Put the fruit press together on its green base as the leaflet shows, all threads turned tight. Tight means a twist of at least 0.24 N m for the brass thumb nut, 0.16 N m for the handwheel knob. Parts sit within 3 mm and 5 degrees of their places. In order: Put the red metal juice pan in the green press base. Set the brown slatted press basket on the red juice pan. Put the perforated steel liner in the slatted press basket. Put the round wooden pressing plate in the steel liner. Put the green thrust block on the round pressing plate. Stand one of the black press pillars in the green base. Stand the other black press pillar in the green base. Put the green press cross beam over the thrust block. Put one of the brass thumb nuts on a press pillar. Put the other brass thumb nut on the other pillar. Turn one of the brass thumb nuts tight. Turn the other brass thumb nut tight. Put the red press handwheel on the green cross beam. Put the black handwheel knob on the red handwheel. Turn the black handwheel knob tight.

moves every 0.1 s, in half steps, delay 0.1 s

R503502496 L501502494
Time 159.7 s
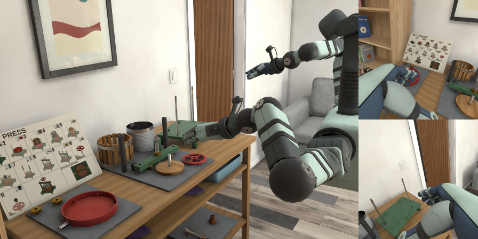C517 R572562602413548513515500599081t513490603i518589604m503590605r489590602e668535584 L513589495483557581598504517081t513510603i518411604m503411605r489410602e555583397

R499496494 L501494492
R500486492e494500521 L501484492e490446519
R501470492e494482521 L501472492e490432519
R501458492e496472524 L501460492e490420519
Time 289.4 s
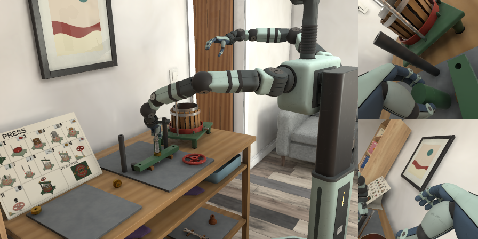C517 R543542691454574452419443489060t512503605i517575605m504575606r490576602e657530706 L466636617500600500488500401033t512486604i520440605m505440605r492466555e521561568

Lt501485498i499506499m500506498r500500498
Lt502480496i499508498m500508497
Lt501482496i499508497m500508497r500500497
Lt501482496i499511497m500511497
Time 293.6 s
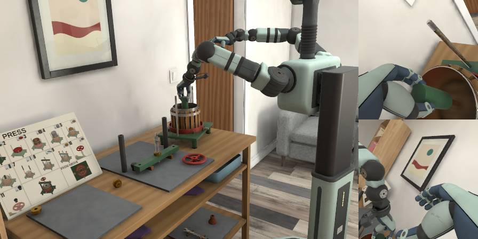C517 R543542691454574452419443490060t512503605i517575605m504575606r490576602e657529706 L502601675499600498562499422029t512483604i521443605m506441605r492464547e528533591

hold
L504496499
L504502499
L505510497500502500500e493516503
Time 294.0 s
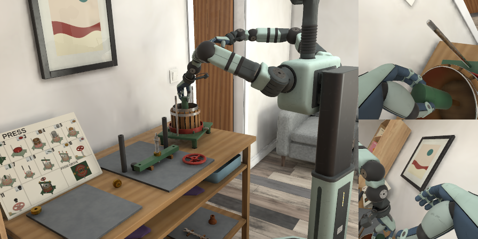C517 R543542691454574452419443490060t512503605i517575605m504575606r490576602e657529706 L502601674499600498562499422029t512483604i521443605m506441605r492464547e528533591

L505510497500508500500e492518500
L504508499500514500500e494512497
L504504499500526500500
L505504497500532500500
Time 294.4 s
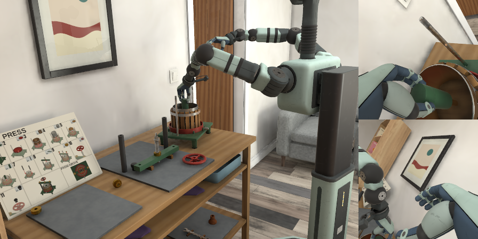C517 R543542691454574452419443490060t512503605i517575605m504575606r490576602e657530706 L502604674499600498556499417029t512483604i521443605m506441605r492464547e527536590

L505498497500522500500
hold
hold
hold
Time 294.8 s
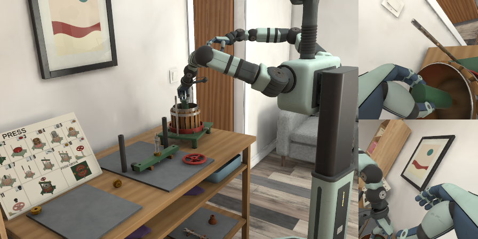C517 R543542691454575452419443489060t512503605i517575605m504575606r490576602e657530706 L502605674499600498544499410029t512483604i521443605m506441605r492464547e526537588

hold
L504514501498500502500t504474492
L504534501
L504544501
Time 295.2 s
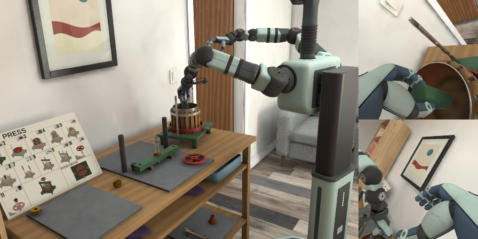C517 R544542691454574452419443490060t512503605i517575605m504575606r490576602e657530706 L502607674499600497544498410029t513483604i521443605m506441605r492464547e526538588

L504542499
L504534499
L505524497
L506510499
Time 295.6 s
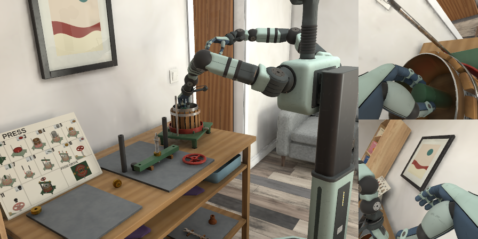C517 R543542691454575452419443490060t512503605i517575605m504575606r490576602e657530706 L502617675499600497545498410029t513483605i521443605m506441605r492464547e524542590

hold
hold
hold
L505502497t502480495i498510497m499510496
Lt501493499i499503499m500504499
